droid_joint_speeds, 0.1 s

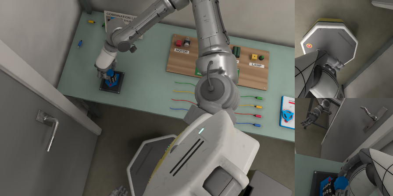R joints 63 73 -88 117 98 -32 -36, 524 -241 899, -1 -1 -100, 16 99 -1, 25, tips 15 28 134, 26 68 135, 6 71 135, -11 44 62. L joints -23 34 -15 89 -95 78 -108, 216 181 728, -13 -99 2, 16 0 99, 104, tips 9 10 133, 25 -112 135, 6 -113 135, -11 -113 131. Torso joints 794. Base. Camera 162 35 1920, 14 -25 -96, -85 -52 1

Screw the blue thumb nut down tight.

[-0.87, 0.10, 0.55, 0.32, -2.49, -0.07, 2.91, 0.90, 0.000, 0.000, 0.000, 0.000, 0.000, 0.000, 0.000, 0.000, 0.000, 0.000, 0.000, 0.000, 0.00, 0.00, 0.00, 0.00, 0.00, 0.00, -0.01, 0.00, 0.000, 0.000, 0.000, 0.000, 0.000, 0.000, 0.000, 0.000, 0.000, 0.000, 0.000, 0.000, 0.003, 0.000, 0.000, 0.00]
